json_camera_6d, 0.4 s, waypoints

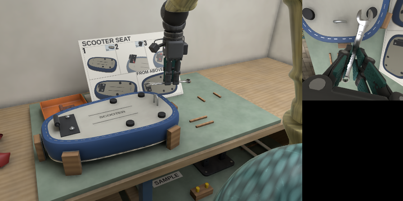R 72 -79 863, -1 87 49, -15 -49 86, 13. Camera 521, 0 -88 -47
{"arm": {"position": [0.072, -0.079, 0.863], "rotation": [-0.988, 0.070, -0.136, -0.153, -0.489, 0.859], "gripper": 0.013}}

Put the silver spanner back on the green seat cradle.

{"arm": {"position": [0.195, -0.113, 0.928], "rotation": [-0.977, -0.107, 0.187, 0.215, -0.477, 0.852], "gripper": 0.000}}
